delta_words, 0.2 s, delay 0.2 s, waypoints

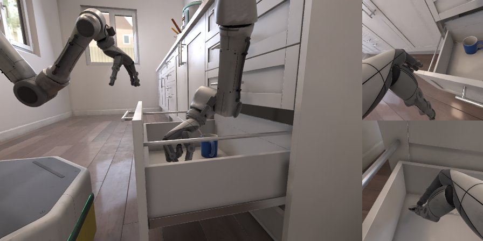R -8 216 446, 8 89 -45, -100 8 -2, 0, tips 16 36 134, 19 51 134, 7 49 69, -11 47 61. L -229 -31 733, 0 100 0, -54 0 -84, 104, tips 9 10 133, 25 -112 135, 7 -113 135, -11 -113 131. Camera 308, 0 18 98, 100 2 0

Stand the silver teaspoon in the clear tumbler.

R right 20 up 40 tipnear 10 ccw 13 tipright 7t501516495i502488495m500500499r500500499 L right 0 tipaway 0
